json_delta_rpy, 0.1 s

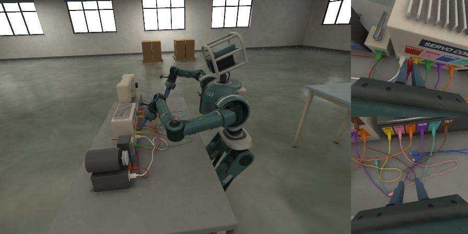R 356 -371 171, 37 6 -93, 17 -99 0, 29. L 538 9 123, 61 1 -79, 1 -100 0, 12. Base. Camera 417 1030 672, -8 -89 -45, -99 11 -3

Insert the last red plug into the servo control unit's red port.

{"left": {"position": {"x": 4.4, "y": -0.3, "z": 0.4}, "rotation": {"roll": -0.2, "pitch": -0.5, "yaw": 0.2}, "grip": 0.00}}
